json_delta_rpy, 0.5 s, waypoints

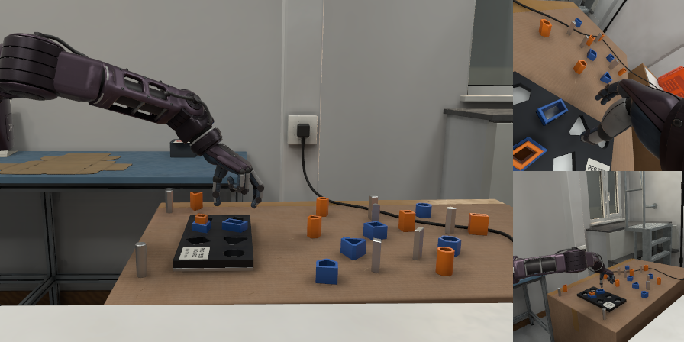R 539 -419 97, 1 1 -100, 88 -47 0, 60, tips 13 3 105, 20 75 105, 5 75 105, -8 34 56, -18 33 50. Base. Camera 235 -1231 321, 39 90 -19, 92 -39 1

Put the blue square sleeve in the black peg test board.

{"arm": {"position": {"x": 3.5, "y": -7.0, "z": -0.3}, "rotation": {"roll": -0.1, "pitch": -0.4, "yaw": 0.4}, "thumb": {"thumb_x": 0.1, "thumb_y": 0.1, "thumb_z": 0.0}, "index": {"index_x": 0.0, "index_y": 0.2, "index_z": 0.0}, "middle": {"middle_x": 0.0, "middle_y": 0.3, "middle_z": 0.4}, "ring": {"ring_x": 0.0, "ring_y": 0.0, "ring_z": -0.5}, "little": {"little_x": 0.3, "little_y": 0.1, "little_z": -0.7}}, "base": {"forward": 0.0, "left": 0.2, "turn_left": 0.0}}
